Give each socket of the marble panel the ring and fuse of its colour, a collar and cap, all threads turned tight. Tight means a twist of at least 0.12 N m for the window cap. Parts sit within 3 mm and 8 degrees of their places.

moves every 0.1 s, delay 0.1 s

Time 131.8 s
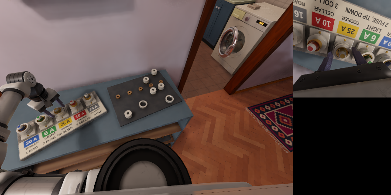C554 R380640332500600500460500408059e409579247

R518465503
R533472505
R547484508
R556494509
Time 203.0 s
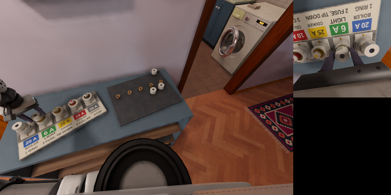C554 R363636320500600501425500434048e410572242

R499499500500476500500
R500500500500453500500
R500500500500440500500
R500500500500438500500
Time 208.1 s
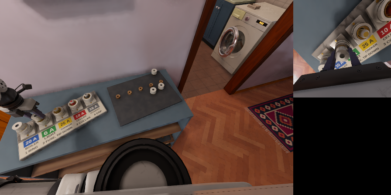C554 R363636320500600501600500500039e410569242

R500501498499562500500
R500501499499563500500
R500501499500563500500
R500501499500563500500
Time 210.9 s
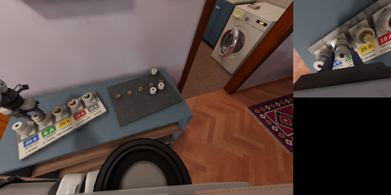C554 R363637320500600501595500531048e410570242

R500500500500438501500
R500500500500438500500
R500500500500437500500
R500500500500437500500
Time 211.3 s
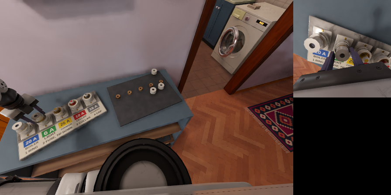C554 R363637320500600500525500597048e410568243

R500499500500438500500
R500500500500438500500
R500500500500438500500
R500500500500438500500
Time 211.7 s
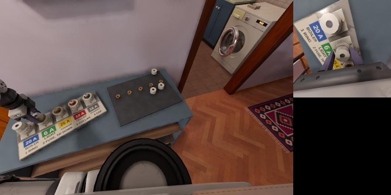C554 R363637320500600501441500581048e410566243

R500499500500437500500
R500500500500437500500e500497501
R500500500500442500483
R500500500500462500500
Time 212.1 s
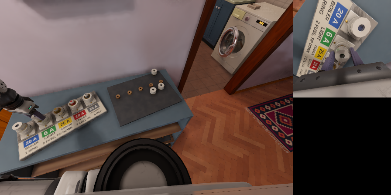C554 R363637320500600501401500516048e410564244

R500500500
hold
hold
hold
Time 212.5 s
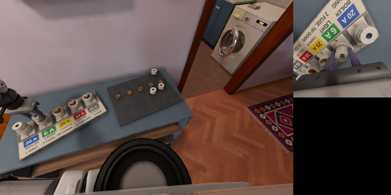C554 R363637320500600501401500483039e410563244

hold
R500500500500500500491
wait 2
R500500500500524500500
R500500500500549500500
R500501500500561500500
R500501500500562500500
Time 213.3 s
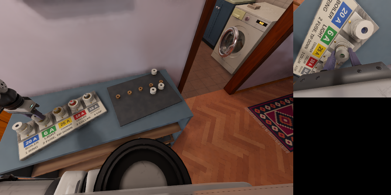C554 R363637320500600501401500516039e410564243

R500501500500562500500
R500501500500563500500
R501501500500563500500
R501501500500562500500
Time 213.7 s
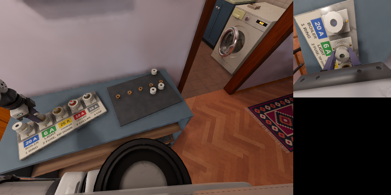C554 R363637320500600501449499586039e410566243

R501501499500562500500
R501501499500562500500
R501501499500563500500
R501501499500563500500
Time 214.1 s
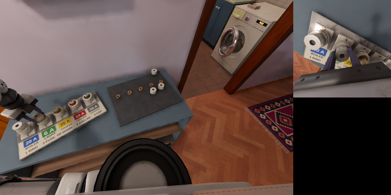C554 R363637320500600501534499594039e410568243

R501501499500562500500
R501501499500562500500
R501501499500562500500
R501501499500563500500
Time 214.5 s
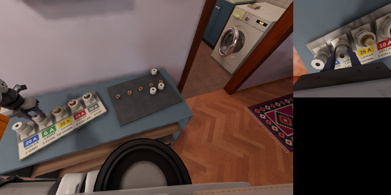C554 R363637320500600501594500533039e410570243

R500501499500563500500
R500501499500562500500
R500501499500562500500
R500501499500562500500
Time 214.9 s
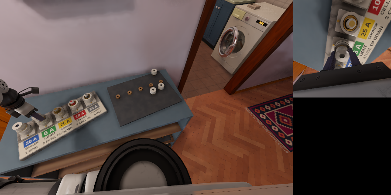C554 R363638320500600501585501448039e410571242

R500501499500562500500
R500501499500562500500
R500501499500563500500
R500501499500563500500
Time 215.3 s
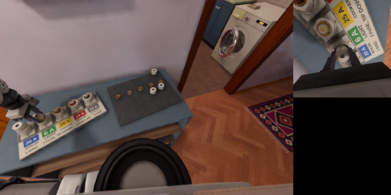C554 R363638320499600501514501401039e410572242

R500501499500562500500
R500501500500558500510
R500501500500538500509
hold
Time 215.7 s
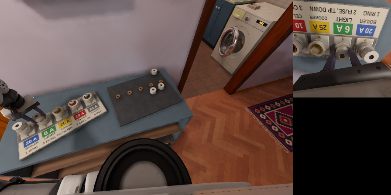C554 R363638320500600501433500425039e410573242

hold
R500500500500496500500
R500500500500477500500
R500500500500456500500
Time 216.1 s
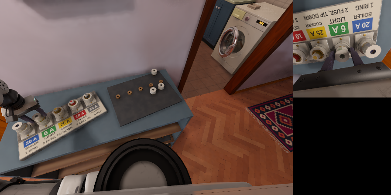C554 R363638320500600501424500435048e410573242

R500500500500444500500e499501502
R500500500500441500500
R500500500500441500500
R500499500500441500500
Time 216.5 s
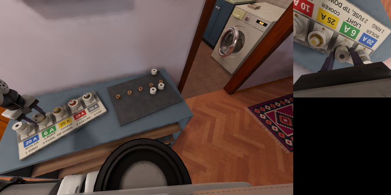C554 R363638320500600501476501403048e410573242

R500500500500441500500
R500500500500441500500
R500500500500441500500
R500500500500441500500
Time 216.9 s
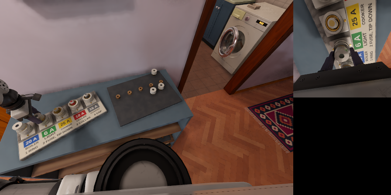C554 R363638320500600500556501417048e410572242

R500500500500441500500
R500500500500441500500
R500500500500441500500
R500500500500441500500e500500500
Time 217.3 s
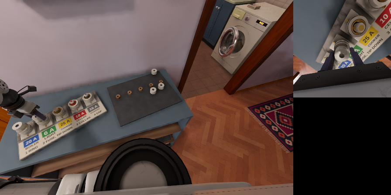C554 R363638320500600500599500486048e410571242

R500500501500441500500
R500500500500441500500
R500500500500441501500
R500500500500441501500
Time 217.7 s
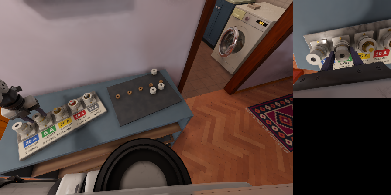C554 R363638320500600501569499572048e410570243

R500500500500441500500
R500500500500445500483
R500500500500464500500
R500500500500485500500
